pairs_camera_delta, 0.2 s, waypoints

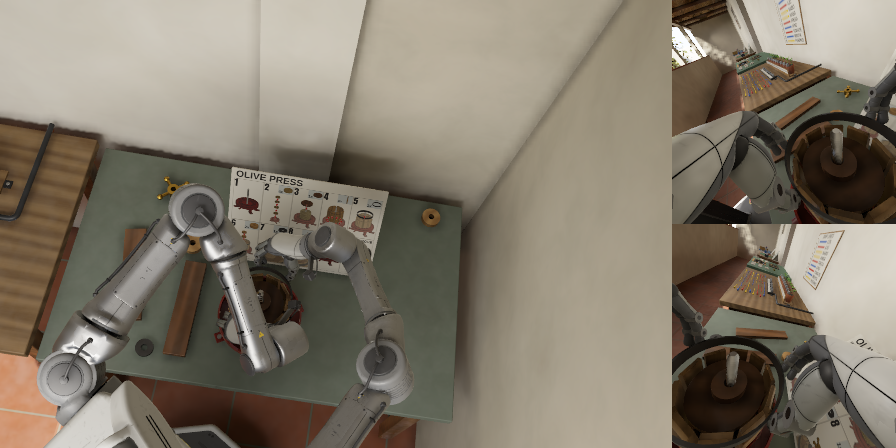R -155 116 1645, -25 60 76, -85 -51 13, 61, tips 12 13 134, 24 92 135, 6 88 136, -11 44 66. L -217 247 1577, -6 18 98, 97 25 1, 60, tips 12 -12 134, 26 -89 136, 7 -89 136, -11 -43 71. Base. Camera 1769, 11 -42 -90

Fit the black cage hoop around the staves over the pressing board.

R: position x=-5 y=+10 z=+13 rotation rx=-0.4 ry=+0.5 rz=+0.4 grip=-16 thumb thumb_x=+0 thumb_y=+5 thumb_z=+0 index index_x=+1 index_y=-3 index_z=+0 middle middle_x=+0 middle_y=-1 middle_z=-1 ring ring_x=+0 ring_y=+0 ring_z=-1 | L: position x=-1 y=+4 z=+15 rotation rx=-0.1 ry=+0.5 rz=+0.4 grip=-15 thumb thumb_x=+1 thumb_y=-8 thumb_z=+0 index index_x=+1 index_y=+10 index_z=-1 middle middle_x=-1 middle_y=+0 middle_z=-1 ring ring_x=+0 ring_y=+0 ring_z=+0 | base forward=+0 left=+0 turn_left=+0.0
